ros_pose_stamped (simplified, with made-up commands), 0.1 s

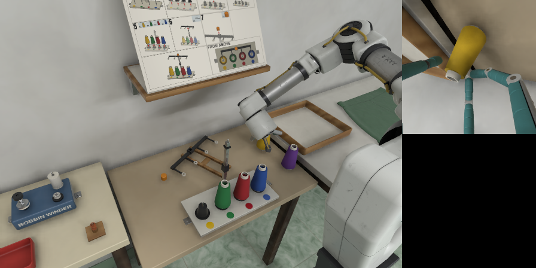R 587 -252 96, 54 -54 -64, 71 70 0, 38, tips 0 -59 199, 7 4 199, -7 4 199. Camera -61 409 787, 68 -38 -63, -48 -88 2
pose: {position: {x: 0.5868, y: -0.2521, z: 0.0957}, orientation: {x: 0.349, y: 0.836, z: -0.163, w: 0.391}}
gripper: {position: 0.0383}
thumb: {thumb_x: 0.0000, thumb_y: -0.0595, thumb_z: 0.1994}
index: {index_x: 0.0074, index_y: 0.0045, index_z: 0.1994}
middle: {middle_x: -0.0074, middle_y: 0.0042, middle_z: 0.1991}

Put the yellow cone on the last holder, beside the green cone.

pose: {position: {x: 0.5903, y: -0.2549, z: 0.0834}, orientation: {x: 0.348, y: 0.837, z: -0.161, w: 0.391}}
gripper: {position: 0.0351}
thumb: {thumb_x: 0.0000, thumb_y: -0.0545, thumb_z: 0.1994}
index: {index_x: 0.0069, index_y: 0.0046, index_z: 0.1994}
middle: {middle_x: -0.0073, middle_y: 0.0042, middle_z: 0.1992}
